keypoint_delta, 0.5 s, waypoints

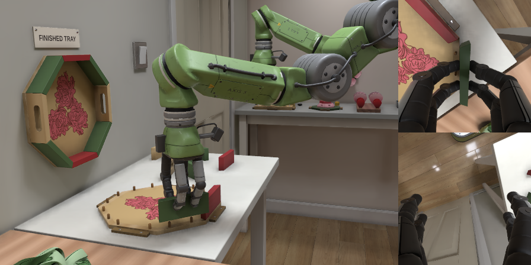R 225 148 1444, 0 100 0, -65 0 -76, 126, tips 18 -74 147, 18 74 147, -18 74 147, -18 -74 147. L -38 284 747, 1 100 0, 43 0 -90, 7, tips 19 11 146, 18 -12 146, -18 -12 145, -18 11 145. Base. Camera 351, 0 20 98, 100 2 0

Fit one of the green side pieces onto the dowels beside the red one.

R500500500500500500500500500 L500503503496501506501501494t500467478i500546464m500544467r500457467 B500500500
